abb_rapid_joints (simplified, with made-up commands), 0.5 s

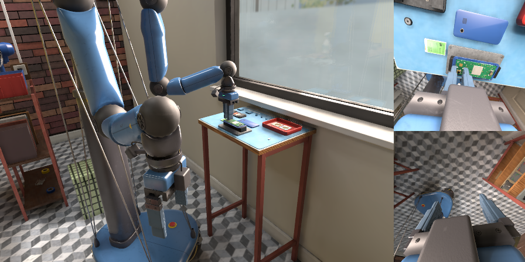R joints 32 16 98 0 -114 -32, 453 -449 111, 0 0 -100, 0 -100 0, 94. L joints 19 -8 116 0 -108 35, 363 311 54, 0 0 -100, 81 -59 0, 16. Torso joints 737. Base. Camera 694 -839 495, -37 84 -39, 93 38 -6
T_ROB_R: MoveAbsJ [32.1,15.9,98.2,0.0,-114.0,-32.1], v10, fine, tool0;
T_ROB_R: g_MoveTo 94.0;
T_ROB_L: MoveAbsJ [18.6,-8.0,116.2,0.0,-108.2,35.0], v10, fine, tool0;
T_ROB_L: g_MoveTo 15.8;
Set_torso [737.0];
Set_base [0.0,0.0,0.0];

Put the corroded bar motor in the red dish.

T_ROB_R: MoveAbsJ [32.1,15.8,98.2,0.0,-114.0,-32.1], v10, fine, tool0;
T_ROB_L: MoveAbsJ [10.6,-0.2,109.5,0.0,-109.3,43.0], v150, fine, tool0;
Set_base [-0.1,0.0,0.0];
